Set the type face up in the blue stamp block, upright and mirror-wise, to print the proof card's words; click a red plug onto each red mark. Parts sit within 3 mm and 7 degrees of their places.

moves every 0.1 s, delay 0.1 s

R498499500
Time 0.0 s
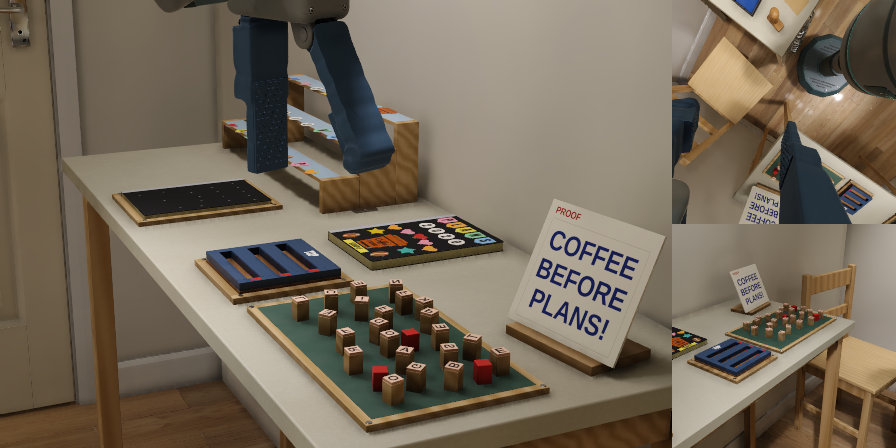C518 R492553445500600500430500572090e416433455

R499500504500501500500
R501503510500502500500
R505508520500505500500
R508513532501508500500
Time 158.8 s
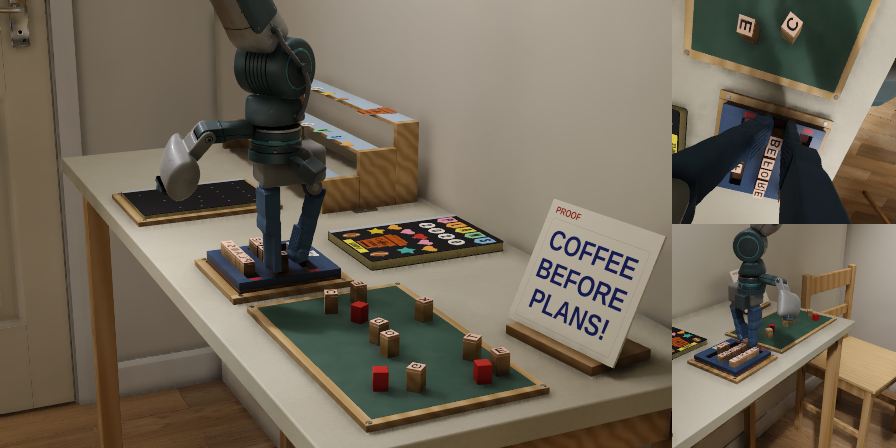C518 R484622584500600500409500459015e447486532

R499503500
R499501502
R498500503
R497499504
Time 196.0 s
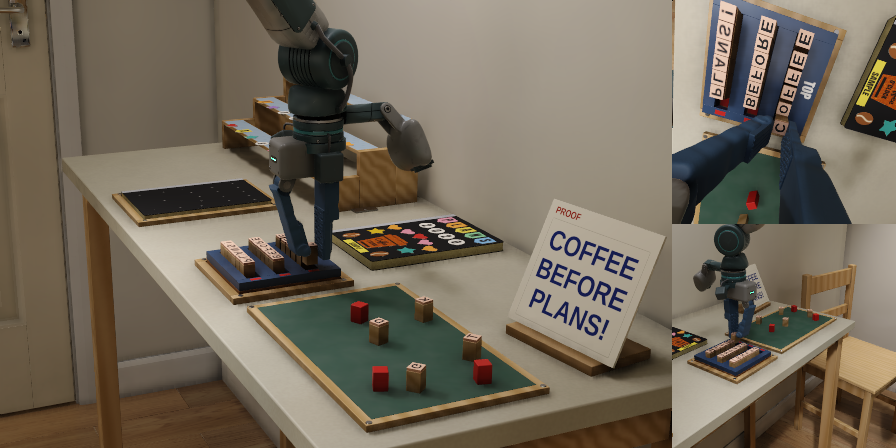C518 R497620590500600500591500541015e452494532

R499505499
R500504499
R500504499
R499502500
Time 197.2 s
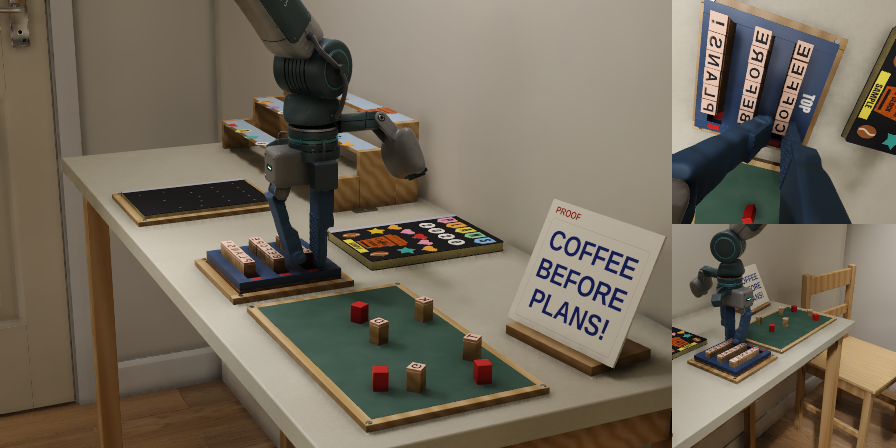C518 R495623593500600500591500541015e451497535

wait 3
R500498499500500500510
R500498499500500500503
hold
R500497499
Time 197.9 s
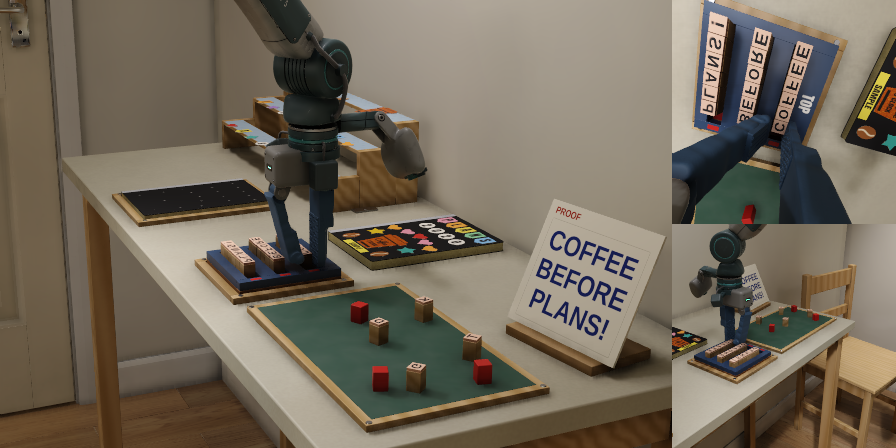C518 R495623593500600500591500541018e451497535

R501493499
R501486499
R501482497500499500503
R502484492500497500500
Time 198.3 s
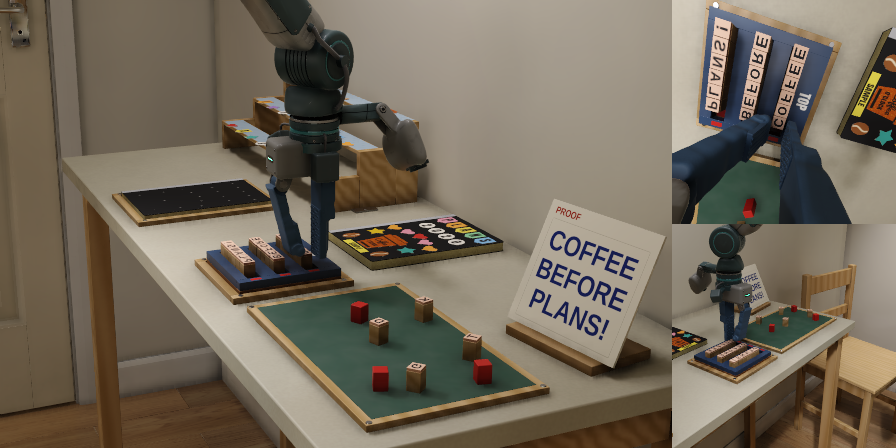C518 R495618593500600500591500542018e451494534

R506487484500495500500
R511489474500492500500
R515491465500488500500
R518496459500485500500
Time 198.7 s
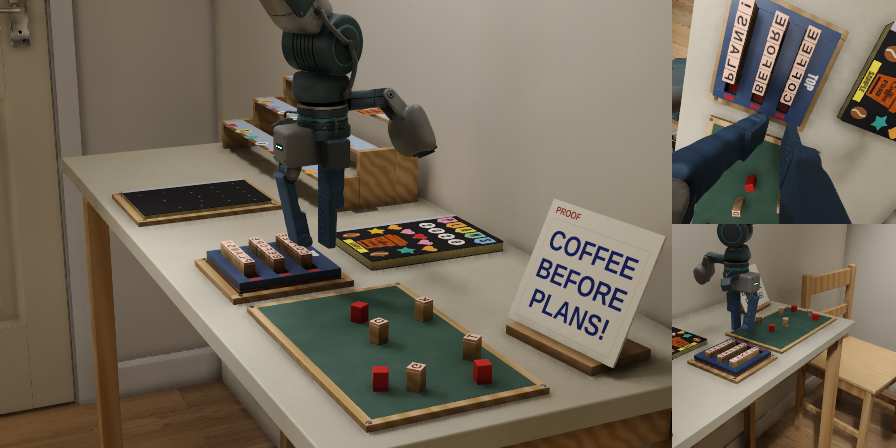C518 R499614585500600500586500551021e452489530

R519499455500484500500
R520500454500484500500
R519501456500485500500
R516505461500487500500
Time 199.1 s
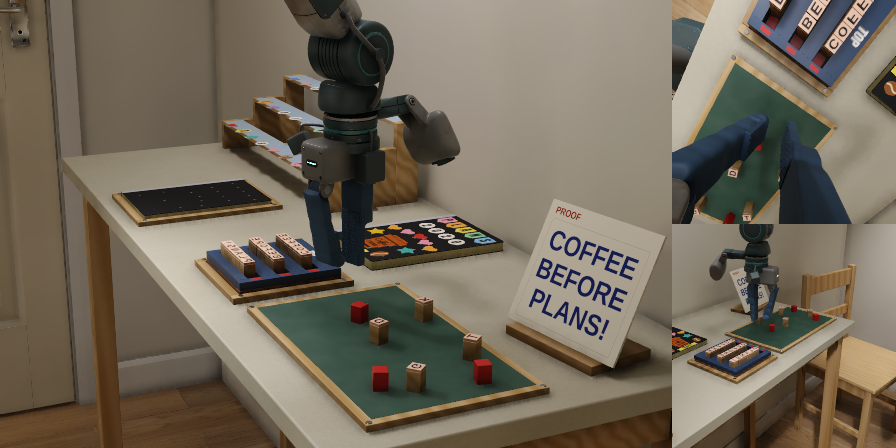C518 R508614566500600500572499570021e458484520

R513508470500489500500
R508508479499493500500
R504506488499496500500
R500503496
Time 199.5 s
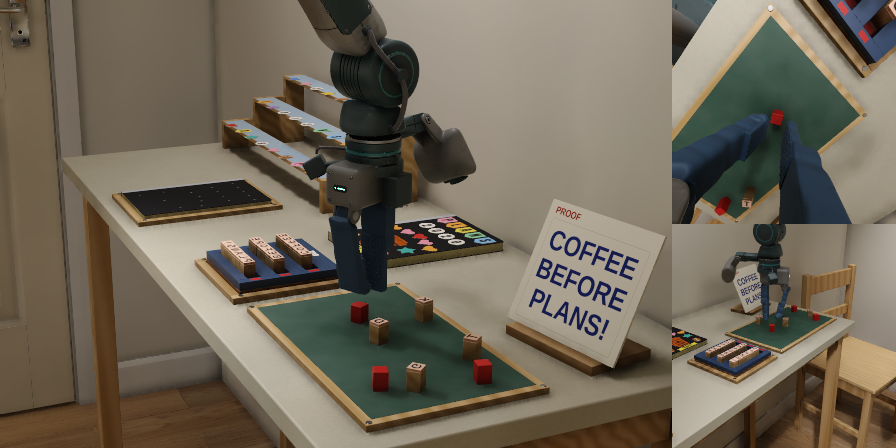C518 R513618555500600500561500579021e463483514

R499501499
hold
hold
hold
R499503500
